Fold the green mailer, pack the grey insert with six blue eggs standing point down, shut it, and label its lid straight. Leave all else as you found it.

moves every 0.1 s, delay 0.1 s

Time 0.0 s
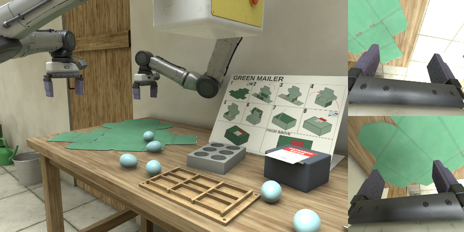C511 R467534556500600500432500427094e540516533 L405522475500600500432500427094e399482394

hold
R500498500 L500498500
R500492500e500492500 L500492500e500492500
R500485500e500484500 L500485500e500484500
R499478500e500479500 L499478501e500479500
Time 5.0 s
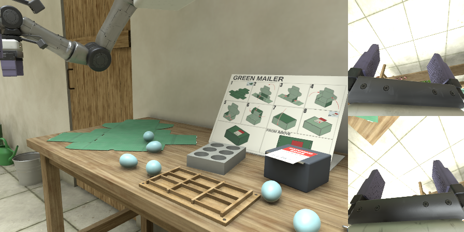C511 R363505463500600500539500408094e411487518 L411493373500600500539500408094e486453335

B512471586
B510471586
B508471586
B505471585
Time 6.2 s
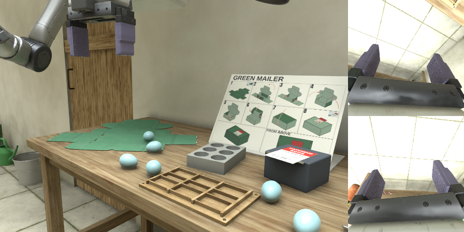C511 R376505400500600500591500459094e375487475 L473493367500600500591500459094e554453390

B494484566
B494486562
B495488558
B495489555
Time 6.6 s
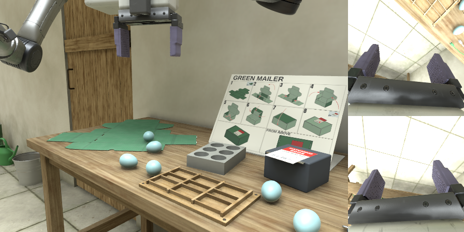C511 R393505388500600500598500479094e375487462 L495493376500600500598500479094e567453413

B494491552
B494493547
B495494543
B496494539
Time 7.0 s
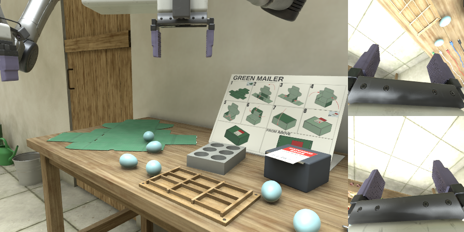C511 R406505382500600500600500492094e379487453 L508493384500600500600500492094e576453432

B497495535
B497496530
B497497525
B498498521
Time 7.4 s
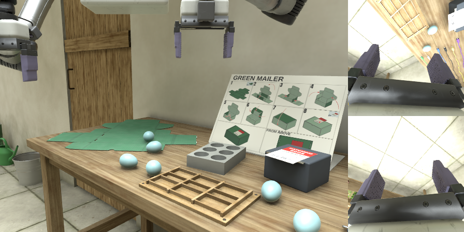C511 R416505379500600500600500502094e382487447 L518493391500600500600500502094e580453445

B499499517
B499499512
B499499506
hold
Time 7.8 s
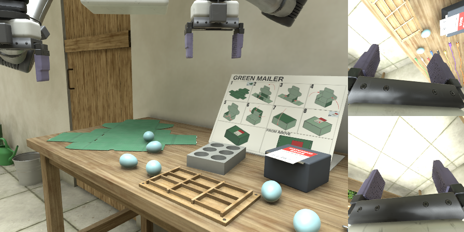C511 R422505378500600500600500507094e384487445 L522493394500600500600500507094e582453450

hold
hold
hold
R498503508500494500460e488499503 L497504507500506500464
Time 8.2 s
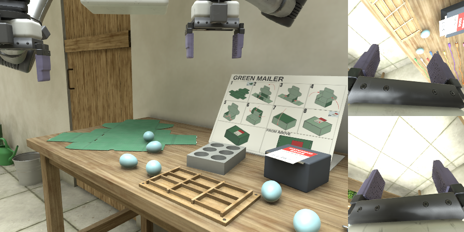C511 R421505378500600500600500507094e384487445 L522493395500600500600500507094e582453450

R496507517500486500460e472497506 L493508515500515500500
R492513531500476500460e452491509 L487515526500526500500
R490518542500467500500e437482510 L483520535500535500500
R488521549501462500460e439480515 L480523540500539500500
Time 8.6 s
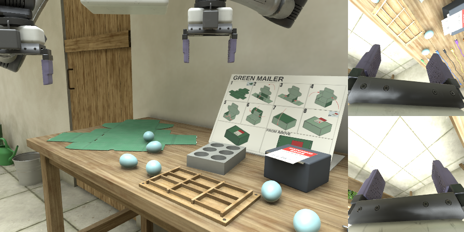C511 R419509387499600499594501533084e365483448 L518498402500600500598500478081e583454453

R487522552501459500460e450485522 L479524542500541500500
R488522553501458499460 L480524542501542500500
R488523553501458499460 L480524543501543500500
R488522552500459500460 L479524542500543500500
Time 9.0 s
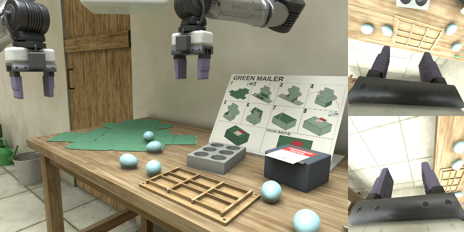C511 R414519410500600500558500582048e346477459 L510508421500600500566500425058e583458457

R488522552500459500460 L479524542500542500500
R488522552501459500466e475488524 L480524542500542500500
R488521551500459500500e478488523 L480524542501542500500
R488522552500459500500 L480523542501542500500
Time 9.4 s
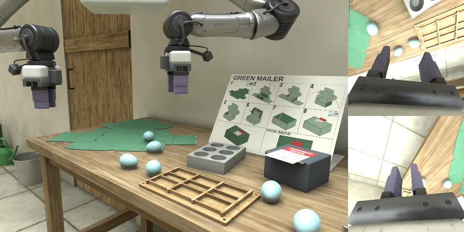C511 R409528432500600500499500600012e335471469 L501519439500600499508499400058e579463458

R487522551500459500500 L479523541500542500500
R488521551500459500500 L479524542500542500500
R488521552501459500500 L480524542500543500500e479514491
R488522551501459500500 L480524542501543500500
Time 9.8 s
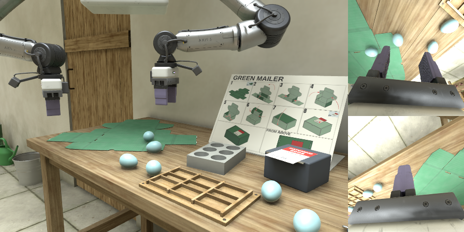C511 R403539458500600500435500576000e328466475 L491531460500600500440500420058e571469456

R488522551500459500500 L480523541501542500500
R488521550500460500500 L479523542500542500500
R489519546500463500500 L480524542500542501500
R492514534500472500500 L480523540500541500500
